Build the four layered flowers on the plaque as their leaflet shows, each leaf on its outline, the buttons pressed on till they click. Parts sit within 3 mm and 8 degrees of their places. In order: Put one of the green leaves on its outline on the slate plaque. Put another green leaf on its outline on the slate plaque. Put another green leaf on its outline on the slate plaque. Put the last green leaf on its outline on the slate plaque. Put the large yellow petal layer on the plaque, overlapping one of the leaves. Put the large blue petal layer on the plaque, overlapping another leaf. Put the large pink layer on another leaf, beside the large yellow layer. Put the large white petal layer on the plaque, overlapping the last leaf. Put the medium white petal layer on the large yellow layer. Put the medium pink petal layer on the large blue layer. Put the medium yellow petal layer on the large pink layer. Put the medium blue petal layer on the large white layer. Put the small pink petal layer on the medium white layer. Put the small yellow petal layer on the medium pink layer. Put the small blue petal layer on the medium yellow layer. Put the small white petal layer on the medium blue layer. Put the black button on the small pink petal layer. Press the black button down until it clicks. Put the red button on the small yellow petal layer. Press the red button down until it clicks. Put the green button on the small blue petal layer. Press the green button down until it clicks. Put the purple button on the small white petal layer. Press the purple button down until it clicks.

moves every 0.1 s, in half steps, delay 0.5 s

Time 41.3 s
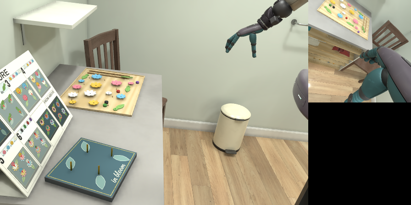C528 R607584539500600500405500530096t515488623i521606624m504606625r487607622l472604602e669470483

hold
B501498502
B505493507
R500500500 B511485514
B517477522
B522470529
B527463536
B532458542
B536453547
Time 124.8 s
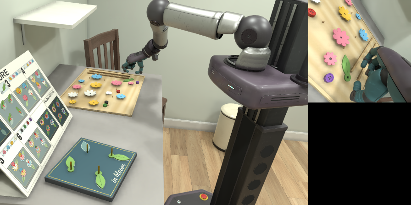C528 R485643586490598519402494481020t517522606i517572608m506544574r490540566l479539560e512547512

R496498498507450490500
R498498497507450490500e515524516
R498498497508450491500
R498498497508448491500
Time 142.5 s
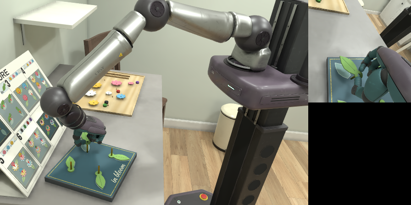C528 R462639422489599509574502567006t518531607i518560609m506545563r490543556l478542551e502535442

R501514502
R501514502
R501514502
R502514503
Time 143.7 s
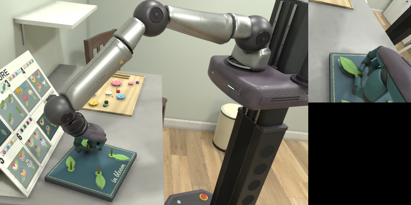C528 R461646422487599509574503568006t517531607i518560609m506545563r490543556l478542551e502539441

R501500502t500497500i500502500
Rt500495500i500505500
Rt499493500i499509499m500499503r500499502l500499501
Rt499497499i499507499m500499507r500500504l501497503
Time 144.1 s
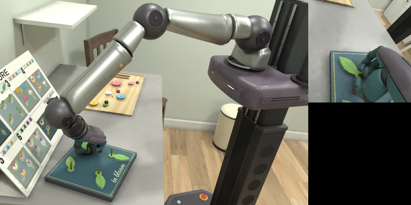C528 R461648422487599509574503568006t517531607i518560609m506545563r490543556l478542551e502541440

Ri500503499m500498507r500499504l500499504
Rm500499507r500499503l501499503
Rm500500505r500497504l500501504
R502492503r500498504l501499504
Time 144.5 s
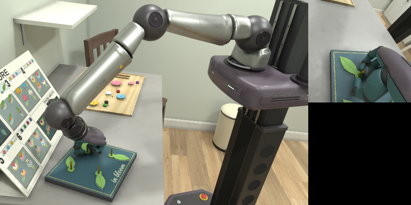C528 R461648422487599509574503568015t517526607i517566608m506544564r490542557l478541551e502542440

R502482503m500501502r500499504l501499504
R501464502
R501446502r500500502
R501440502
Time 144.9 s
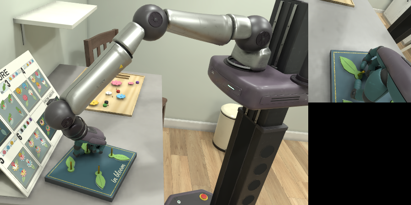C528 R461648422487599509574503568015t517526606i518568608m506543573r490540562l478540556e502542440

R501446502
R501462502
hold
hold
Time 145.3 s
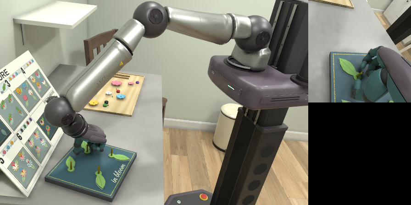C528 R461643422487599509574504568015t517526606i518568608m506544574r490540566l479539559e502538441

hold
hold
Ri499500500
Rt501498505i499504506
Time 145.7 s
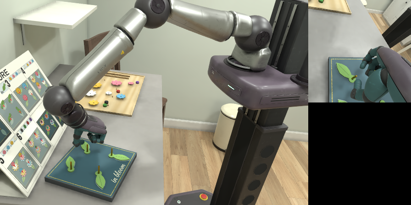C528 R461637422487599509574504568015t517526606i518568608m506544574r490540566l479539559e502533442

Rt501488514i497515515
Rt501476518i498529516
Rt499470513i499532509
Rt500475504
Rt498486499i501509499
Rt498493498
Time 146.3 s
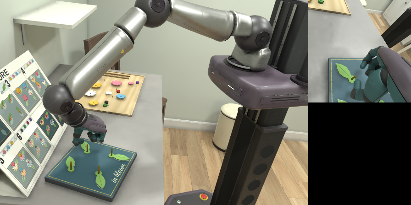C528 R461637422487599509574503568027t518519616i515578620m506544574r490540566l479539559e502533443

hold
hold
R502486509500496500500t500511501i500491502
R500474523500492500500t500511501i500489501
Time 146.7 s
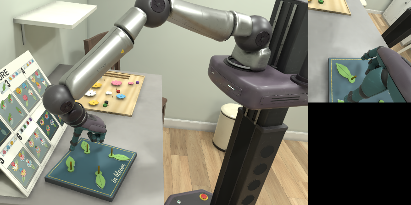C528 R461637422487599509574503568068t517491624i515605624m506544574r490540566l479539559e502533443

R493466558499482498500t500514501i500486501
R490466593498474497500t500511500i500488500
R485474626498466497500t500512500i500488500e504436568
R483482643498460497500t500503500i500496500
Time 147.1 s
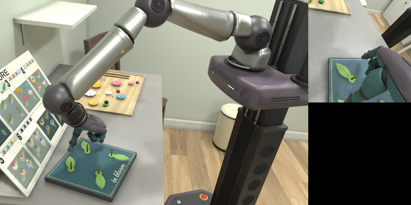C528 R461637422487599509573503568069t515490624i515604624m506544574r490540566l479539559e503532443

R482492652499456496500t500508500i500492500m500500498r500501498l500501499
R483502656499452496500t500501500i500498500m500500501r500501500l500501500
R483510656499450496500t500506500i500493500m500500499r500500499l500500499
R483516656499450496500t500501500i499500500m500500501r500500501l500500501
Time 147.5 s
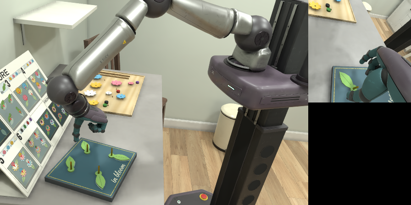C528 R460632433487599506565503576043t515507625i516586625m506544574r490540566l479539559e503524450

R482516654499448496500t500504500i500496500l501500500
R482516652501448494500t500499500i500502500l500500501
R482514652501448494500i500502500
R482514652501448494500
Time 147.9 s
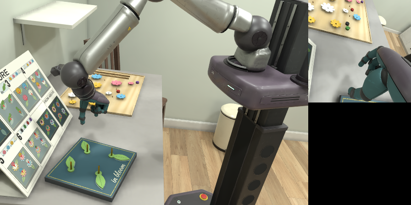C528 R457632457489599502544503590036t515512625i516580625m506544574r490541565l479539559e504516462

R482514652501448494500e514494572
R482514652501448494500
R482514652502448496500
R482514652504448495500
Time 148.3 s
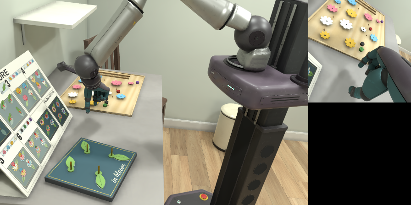C528 R453635480491600499518502598034t515513625i515580625m506544574r490540566l478539560e505513475

R482514652502448496500
R482514652503450498500
R483510653503452498500
R482506652503456498500
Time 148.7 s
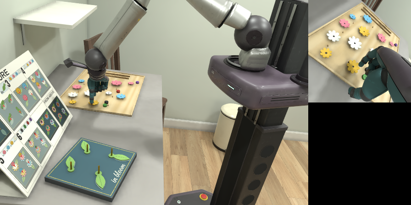C528 R450637504495600497490502599035t515512625i515581625m506544574r490540566l478539560e508513487

R483502640503460498500
R484500625504468499500
R488500594503476500500
R492502566501484502500
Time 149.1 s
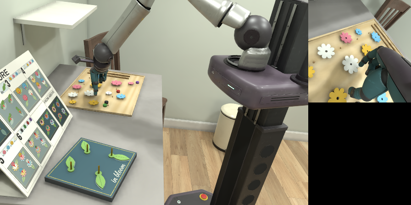C528 R447640528499600498463501593035t515512625i515581625m506544574r490540566l478539560e511515500

R498500537501490502500
hold
hold
hold
